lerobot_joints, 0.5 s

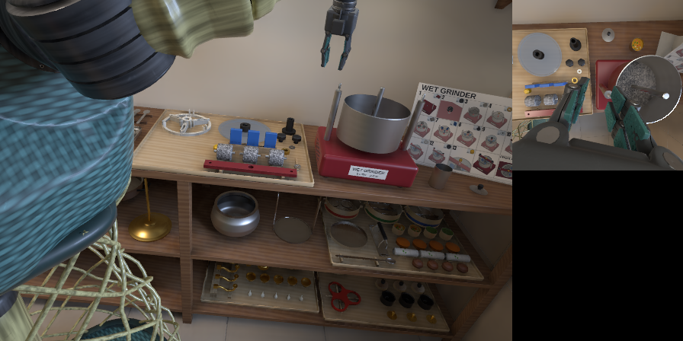R joints 119 33 55 95 106 62 37, 841 -137 357, 20 5 -98, 29 -96 1, 40. Torso joints 788. Base. Camera -118 -574 581, 69 49 -54, 63 -77 10
{"j1.pos": 119.4, "j2.pos": 33.2, "j3.pos": 55.1, "j4.pos": 94.9, "j5.pos": 106.0, "j6.pos": 62.2, "j7.pos": 36.6, "grip.pos": 36, "t1.pos": 787.5, "forward.pos": 0.0, "left.pos": 0.0, "turn_left.pos": 0.0}

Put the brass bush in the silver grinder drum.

{"j1.pos": 117.7, "j2.pos": 27.5, "j3.pos": 48.1, "j4.pos": 102.0, "j5.pos": 89.4, "j6.pos": 52.6, "j7.pos": 74.9, "grip.pos": 36, "t1.pos": 787.0, "forward.pos": 0.0, "left.pos": 0.0, "turn_left.pos": 0.0}
